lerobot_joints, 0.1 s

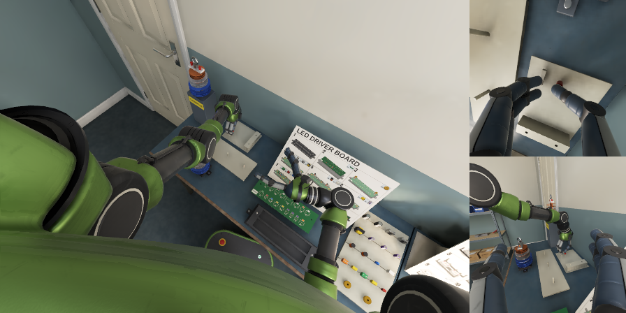R joints 4 -16 110 91 -102 4, 417 -12 298, 53 85 0, 85 -53 0, 126, tips 0 -75 146, 12 74 147, -12 74 147. L joints 3 38 34 6 -45 167, 679 245 35, -21 3 -98, 97 -12 -21, 14, tips 0 14 144, 12 -17 147, -12 -17 147. Torso joints 739. Camera 93 21 925, 43 15 -89, 33 -94 0
{"right_j1.pos": 3.8, "right_j2.pos": -15.9, "right_j3.pos": 110.1, "right_j4.pos": 90.9, "right_j5.pos": -101.7, "right_j6.pos": 4.2, "right_grip.pos": 100, "right_thumb_x.pos": 0.0, "right_thumb_y.pos": -74.9, "right_thumb_z.pos": 145.6, "right_index_x.pos": 11.5, "right_index_y.pos": 73.7, "right_index_z.pos": 146.7, "right_middle_x.pos": -11.5, "right_middle_y.pos": 73.7, "right_middle_z.pos": 146.7, "left_j1.pos": 2.7, "left_j2.pos": 38.4, "left_j3.pos": 33.5, "left_j4.pos": 6.3, "left_j5.pos": -44.6, "left_j6.pos": 167.0, "left_grip.pos": 11, "left_thumb_x.pos": 0.0, "left_thumb_y.pos": 14.4, "left_thumb_z.pos": 144.4, "left_index_x.pos": 11.5, "left_index_y.pos": -16.8, "left_index_z.pos": 146.6, "left_middle_x.pos": -11.5, "left_middle_y.pos": -16.7, "left_middle_z.pos": 146.8, "t1.pos": 739.3}

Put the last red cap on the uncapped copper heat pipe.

{"right_j1.pos": 3.7, "right_j2.pos": -15.9, "right_j3.pos": 110.2, "right_j4.pos": 90.9, "right_j5.pos": -101.7, "right_j6.pos": 4.3, "right_grip.pos": 100, "right_thumb_x.pos": 0.0, "right_thumb_y.pos": -74.8, "right_thumb_z.pos": 145.6, "right_index_x.pos": 11.5, "right_index_y.pos": 73.6, "right_index_z.pos": 146.8, "right_middle_x.pos": -11.5, "right_middle_y.pos": 73.6, "right_middle_z.pos": 146.8, "left_j1.pos": 2.7, "left_j2.pos": 40.6, "left_j3.pos": 29.2, "left_j4.pos": 6.5, "left_j5.pos": -42.5, "left_j6.pos": 166.7, "left_grip.pos": 17, "left_thumb_x.pos": 0.0, "left_thumb_y.pos": 21.4, "left_thumb_z.pos": 146.4, "left_index_x.pos": 11.5, "left_index_y.pos": -16.6, "left_index_z.pos": 146.8, "left_middle_x.pos": -11.5, "left_middle_y.pos": -17.2, "left_middle_z.pos": 147.2, "t1.pos": 739.1}
